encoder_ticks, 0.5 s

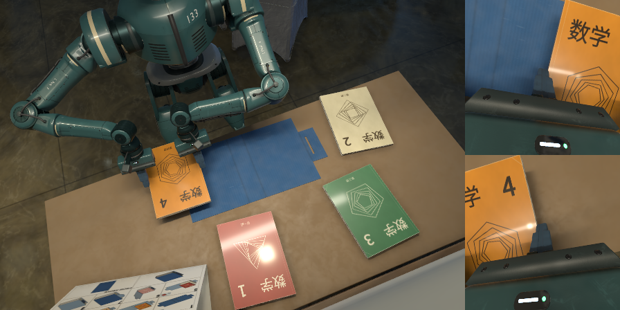R joints 47 67 -71 132 -142 77 70, 393 -263 854, 43 -7 -90, -5 -100 5, 0. L joints 66 4 -93 102 -139 97 96, 398 -62 853, 43 4 -90, 0 -100 -5, 0. Torso joints 395. Base. Camera 933 -41 1878, -46 8 -89, 33 94 -9
2577,2810,1235,3549,434,2929,2840,0,2801,2090,994,3206,463,3149,3140,0,395,0,0,2048

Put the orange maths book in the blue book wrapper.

2576,2806,1238,3557,441,2910,2842,0,2800,2084,1000,3211,458,3132,3141,0,395,13,85,2047
